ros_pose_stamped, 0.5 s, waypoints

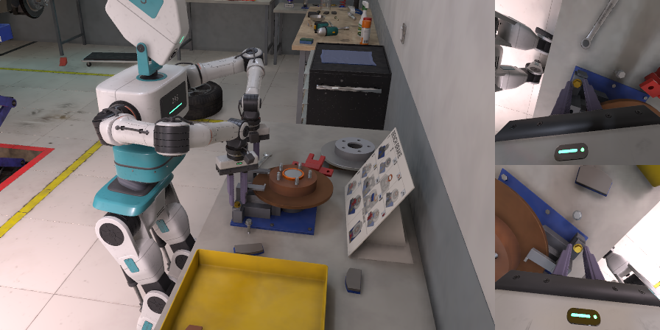R 400 -106 84, 0 1 -100, -81 -58 0, 28. L 378 129 83, 0 0 -100, 82 57 0, 27. Base. Camera 797 -1351 909, -25 85 -47, 96 28 0
right_pose: {position: {x: 0.3998, y: -0.1058, z: 0.0837}, orientation: {x: -0.890, y: 0.456, z: 0.001, w: 0.002}}
right_gripper: {position: 0.0283}
left_pose: {position: {x: 0.3777, y: 0.1288, z: 0.0832}, orientation: {x: -0.461, y: -0.887, z: 0.002, w: 0.001}}
left_gripper: {position: 0.0271}
base: {forward: 0.0000, left: 0.0000, turn_left: 0.000}

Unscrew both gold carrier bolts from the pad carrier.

right_pose: {position: {x: 0.3993, y: -0.1060, z: 0.0782}, orientation: {x: -0.888, y: 0.460, z: 0.001, w: 0.002}}
right_gripper: {position: 0.0003}
left_pose: {position: {x: 0.3770, y: 0.1290, z: 0.0790}, orientation: {x: -0.462, y: -0.887, z: 0.001, w: 0.001}}
left_gripper: {position: 0.0001}
